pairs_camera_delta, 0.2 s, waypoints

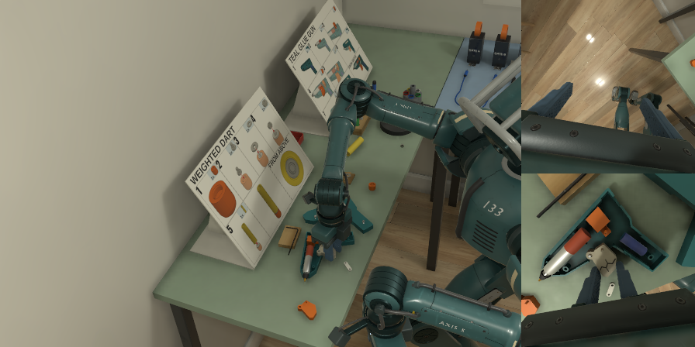R 185 199 1617, 11 74 66, 63 -57 53, 26. L 219 341 1142, 10 75 65, -13 -64 76, 110. Base. Camera 2068, -10 -75 -65

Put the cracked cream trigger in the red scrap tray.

R: position x=-1 y=-30 z=-10 rotation rx=-0.1 ry=-0.4 rz=-0.3 grip=-6 | L: position x=+0 y=+0 z=+0 | base forward=+0 left=+0 turn_left=+0.0
